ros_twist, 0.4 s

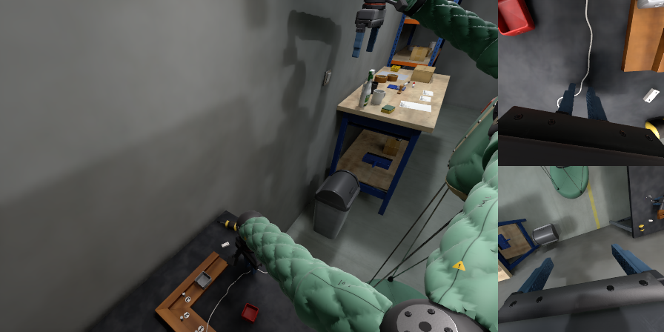R 543 38 617, 0 0 -100, 0 100 0, 110. L 534 618 23, 0 0 -100, 98 -19 0, 22. Camera 218 977 789, 54 -60 -58, -74 -67 0

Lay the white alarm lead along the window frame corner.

right_twist: {linear: {x: -0.002, y: -0.003, z: 0.001}, angular: {x: 0.00, y: 0.00, z: 0.00}}
right_gripper: {position: 0.110}
left_twist: {linear: {x: 0.001, y: -0.001, z: -0.024}, angular: {x: 0.00, y: 0.00, z: 0.00}}
left_gripper: {position: 0.022}
